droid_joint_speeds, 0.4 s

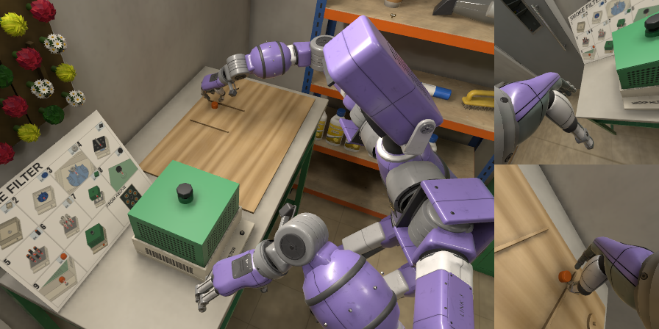R joints 138 85 -116 90 54 -57 31, 500 -594 51, -12 -35 -93, 95 -32 0, 18, tips 15 24 124, 15 71 125, 6 44 75, -10 40 66. L joints 123 68 -67 120 74 -87 50, 503 253 202, 0 0 -100, -100 0 0, 96, tips 15 12 123, 21 -106 124, 4 -106 125, -13 -107 122. Torso joints 364. Base. Camera 536 566 882, -11 -69 -72, -99 11 4

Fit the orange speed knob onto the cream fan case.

[-0.13, -0.03, -0.04, -0.03, -0.06, 0.14, 0.11, 0.90, 0.000, 0.010, 0.000, 0.000, -0.013, 0.000, 0.000, 0.000, 0.000, 0.000, 0.000, 0.000, 0.00, 0.00, 0.00, 0.00, 0.00, 0.00, 0.00, 0.00, 0.000, 0.000, 0.000, 0.000, 0.000, 0.000, 0.000, 0.000, 0.000, 0.000, 0.000, 0.000, 0.000, 0.000, 0.000, 0.000]
